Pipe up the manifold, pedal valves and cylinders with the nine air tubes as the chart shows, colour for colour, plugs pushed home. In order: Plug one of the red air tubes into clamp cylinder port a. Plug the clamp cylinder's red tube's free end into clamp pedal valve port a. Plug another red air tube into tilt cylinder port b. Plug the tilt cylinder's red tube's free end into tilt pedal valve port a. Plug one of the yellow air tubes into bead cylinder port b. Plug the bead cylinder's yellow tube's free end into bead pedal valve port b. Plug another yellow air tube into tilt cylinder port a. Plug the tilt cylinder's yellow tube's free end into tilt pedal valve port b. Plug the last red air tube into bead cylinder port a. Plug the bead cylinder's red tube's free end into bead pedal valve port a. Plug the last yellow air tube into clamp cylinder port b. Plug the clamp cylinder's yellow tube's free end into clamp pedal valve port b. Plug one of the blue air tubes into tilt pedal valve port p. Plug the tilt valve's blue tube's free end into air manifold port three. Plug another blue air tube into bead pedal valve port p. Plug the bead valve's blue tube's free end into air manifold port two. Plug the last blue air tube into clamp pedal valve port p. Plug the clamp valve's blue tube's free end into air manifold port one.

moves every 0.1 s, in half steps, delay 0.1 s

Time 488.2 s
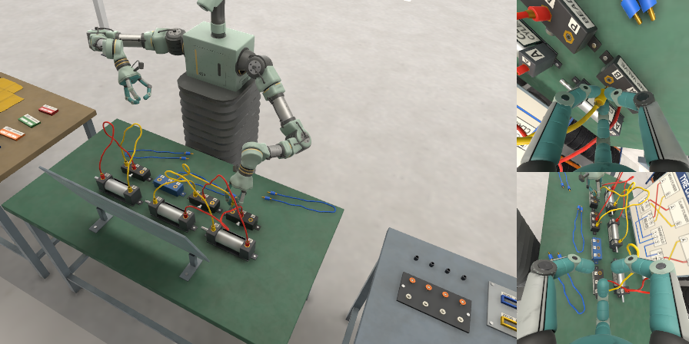C546 R391722560548564440422501437027t500478633i518511633m482511633e325703652 L492788481473591469560541569009t500511644i512494646m488494646e559753544

L498526499
L500520500
L501518502
L501514502
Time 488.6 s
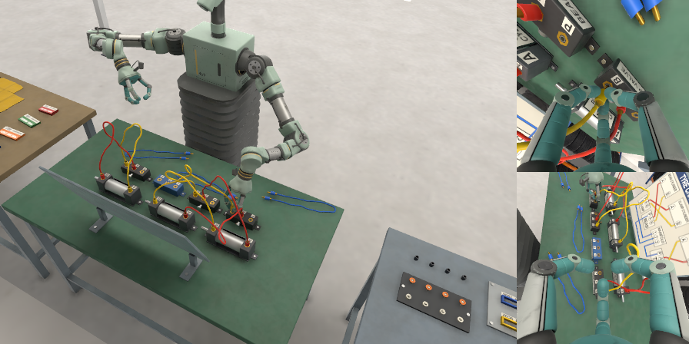C546 R391723560548564440422501437027t500478633i518511633m482511633e325703652 L491792480472591470560541569009t500511644i512494646m488494646e557755545

L501514502
hold
hold
hold
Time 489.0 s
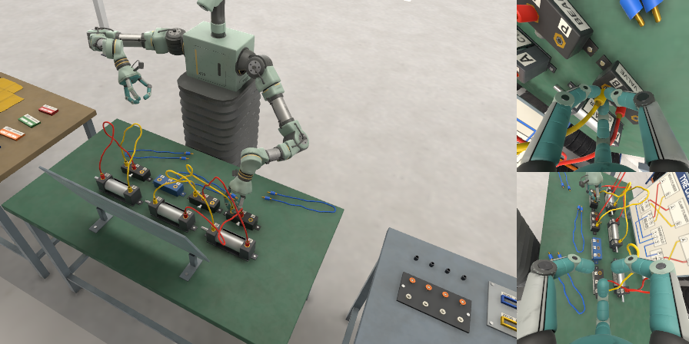C546 R391722560548564440422501437027t500478633i518511633m482511633e325703652 L491794480472591470560541569009t500511644i512494646m488494646e557756546

hold
hold
hold
L502512501
